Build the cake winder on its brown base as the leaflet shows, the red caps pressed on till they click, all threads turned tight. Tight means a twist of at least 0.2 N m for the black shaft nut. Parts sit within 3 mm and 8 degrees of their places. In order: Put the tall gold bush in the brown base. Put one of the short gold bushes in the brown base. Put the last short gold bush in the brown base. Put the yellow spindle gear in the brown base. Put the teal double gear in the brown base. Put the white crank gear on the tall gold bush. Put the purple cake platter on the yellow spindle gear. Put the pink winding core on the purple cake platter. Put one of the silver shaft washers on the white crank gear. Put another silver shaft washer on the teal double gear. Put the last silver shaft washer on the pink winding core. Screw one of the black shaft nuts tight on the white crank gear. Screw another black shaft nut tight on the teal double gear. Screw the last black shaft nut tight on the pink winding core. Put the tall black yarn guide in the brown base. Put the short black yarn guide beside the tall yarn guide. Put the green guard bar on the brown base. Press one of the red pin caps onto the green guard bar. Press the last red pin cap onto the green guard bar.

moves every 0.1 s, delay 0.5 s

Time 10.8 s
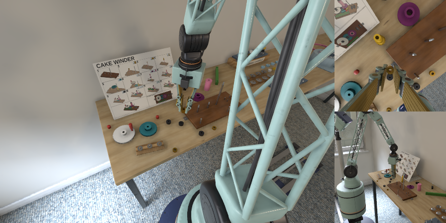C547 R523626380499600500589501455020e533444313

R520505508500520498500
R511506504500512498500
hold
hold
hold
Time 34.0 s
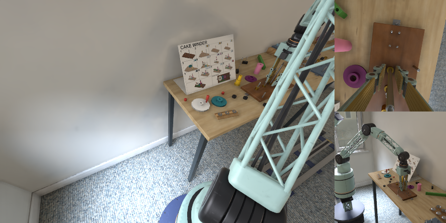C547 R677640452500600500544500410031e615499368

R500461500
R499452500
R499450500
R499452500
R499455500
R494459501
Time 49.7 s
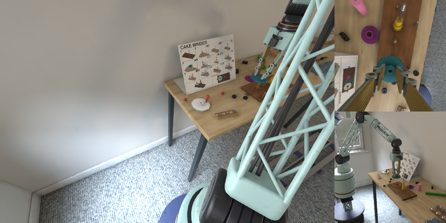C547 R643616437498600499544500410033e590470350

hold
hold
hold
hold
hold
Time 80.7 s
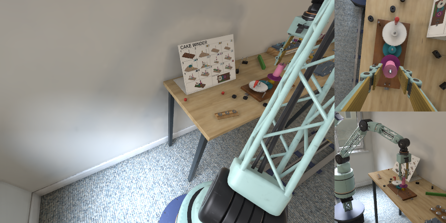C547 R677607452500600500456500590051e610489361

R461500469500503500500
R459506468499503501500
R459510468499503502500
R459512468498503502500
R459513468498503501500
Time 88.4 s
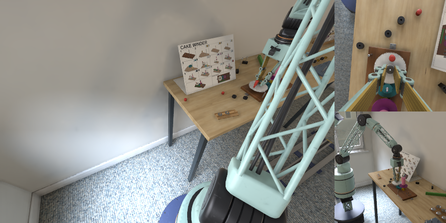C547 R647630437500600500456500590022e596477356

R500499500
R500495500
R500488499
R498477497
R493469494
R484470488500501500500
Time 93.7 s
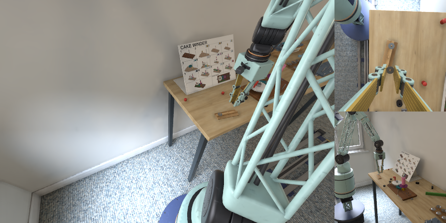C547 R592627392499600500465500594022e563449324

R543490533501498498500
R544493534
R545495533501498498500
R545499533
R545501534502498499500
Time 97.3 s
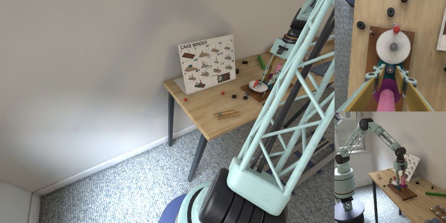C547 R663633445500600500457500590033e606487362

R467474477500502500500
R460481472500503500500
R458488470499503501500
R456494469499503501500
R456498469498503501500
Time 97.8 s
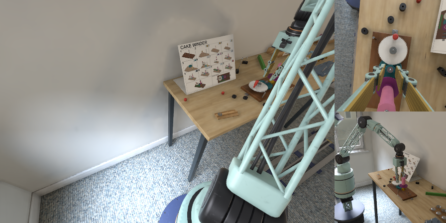C547 R658620442500600500457500590036e600478355

R455500468498503502500
R456503470498503502500
R456506469498503502500
R456507469499503502500
R456509469499503502500
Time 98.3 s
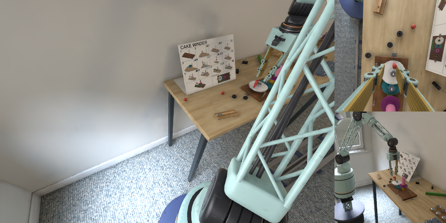C547 R637614427502600502462499592037e587465344

R456510469498503502500
R457512470498503501500
R457513470499502501500
R457515470499502502500
R458517471499503502500
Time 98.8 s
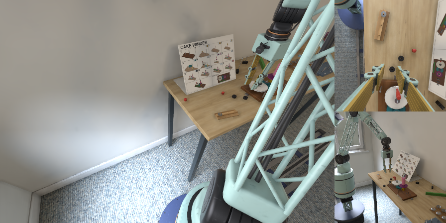C547 R613617411501600501467499594037e573455332

R458518471499503502500
R460519472499502502500
R467517477499502502500
R476513483499502502500
R487507491
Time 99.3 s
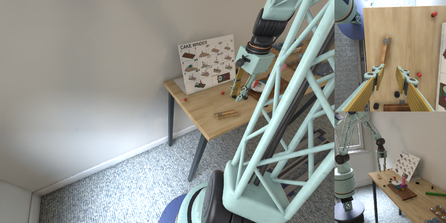C547 R590624395502600501472499596037e562449323

R496503497
hold
hold
R501513501
R501525501
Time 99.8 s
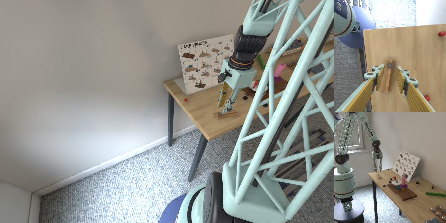C547 R572632382502600501476499597037e554447321

R501524501
R500514499
hold
R500502500
hold
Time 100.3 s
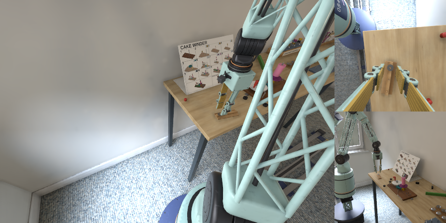C547 R572638382500600500476500597037e556450327

R500500500500500500474
hold
hold
hold
hold
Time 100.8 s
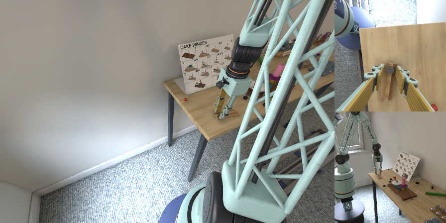C547 R572642382500600500476500597037e558451331

hold
hold
hold
R500495500
R500488500
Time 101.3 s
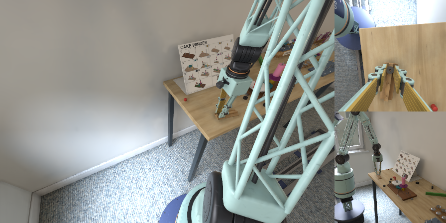C547 R572642382500600500476500597022e558452331

R500482500
R500481501
R500488500
R500496500
hold
hold
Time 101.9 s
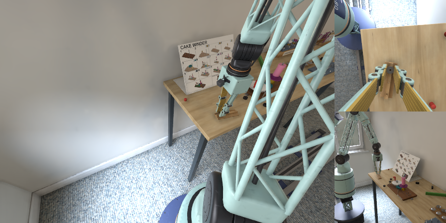C547 R572638382500600500476500597022e557450328

B500497500
B500488500
B500476500
B499463500
B499453500
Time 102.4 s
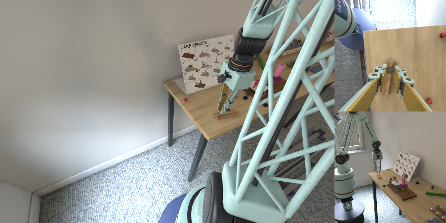C547 R572634382500600500476500597022e555448323

B500446501
B499442501
B499440500
R500500500 B499441500
B499447500
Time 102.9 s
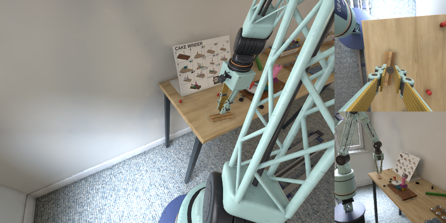C547 R572634382501600500476500597022e553448322

B500454500
B500464500
B499474501
B499487500
hold
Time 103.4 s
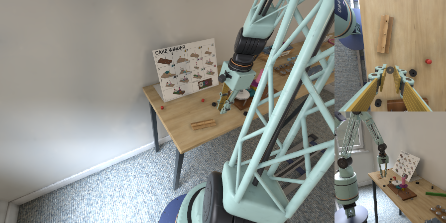C547 R572634382500600500476500597022e555448324

hold
hold
hold
hold
R508488507500499500500
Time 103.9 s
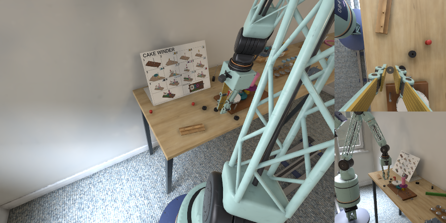C547 R572634382499600500476500597022e555448323

R517476514500498500500
R524467519500497500500
R527465523500497500500
R530463525500497499500
R531464526500497499500
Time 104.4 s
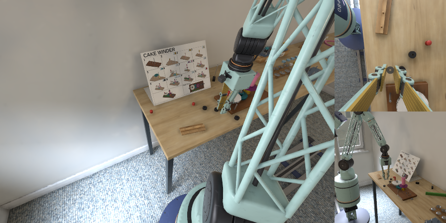C547 R572633382500600500476500597022e555448323

R532467527500497499500
R533468528500496499500
R534471529500496499500
R536473530500496499500
R538478532500496499500
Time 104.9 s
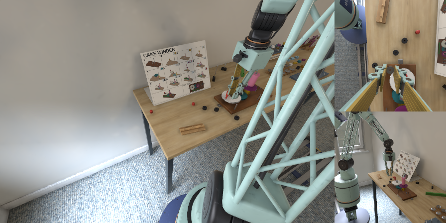C547 R588613395499600500470499595022e558446316

R539484533500496499500
R540493534501496498500
R539501533501495498500
R532509527501496498500
R524513520502497499500
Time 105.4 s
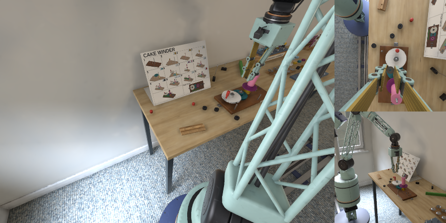C547 R605598409499600499464500593022e564448319

R512510511
R504504503
R500500500501500498500
R500500500
hold
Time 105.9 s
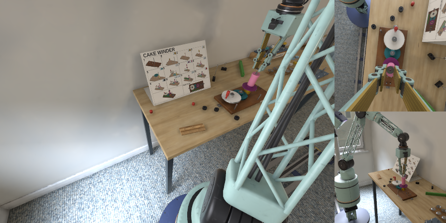C547 R624597425499600498457501590022e575456333

hold
hold
hold
R499500499
hold
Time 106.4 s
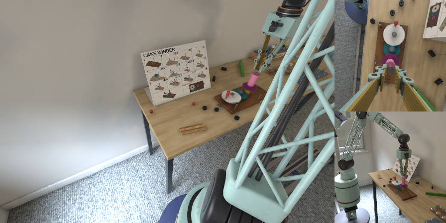C547 R626599427500600500456500590022e577457335

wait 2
R500504500
R500508500
R500510500
R500508500
R500508500
R500507501
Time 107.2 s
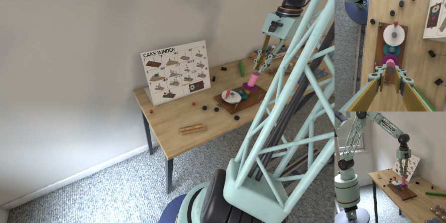C547 R625599427500600500456500590022e577457336

R500504501
R500501500
hold
hold
R500500500500500500511
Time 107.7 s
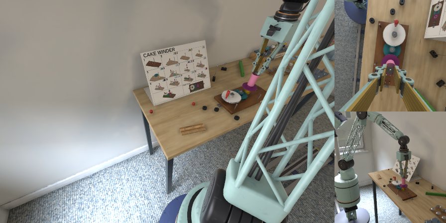C547 R625603427500600500456500590022e577458337

hold
hold
hold
R500499500
R500494500
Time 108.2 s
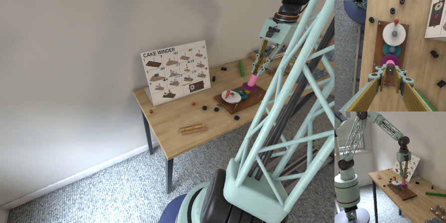C547 R625604427500600500456500590022e578459337

R500488499500501500500
R496482494500506500500
R492479487500512500513
R486482476500521500500
R481490468499529501500
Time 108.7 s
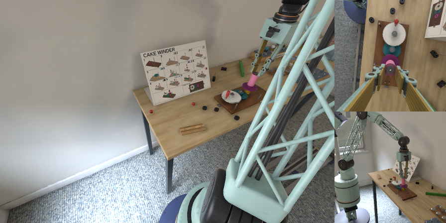C547 R625604427500600500456500590034e578459337

R477500464499533501500
R477507464499533500500
R477514463499533500500
R477519463499534501500
R478525463499533501500
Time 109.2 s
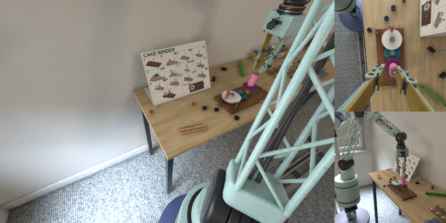C547 R620595417500600500485500599046e571452326

R478530464499532501500
R479535466499531501500
R481539469499529501500
R483541472499526501500
R484542474499524501500
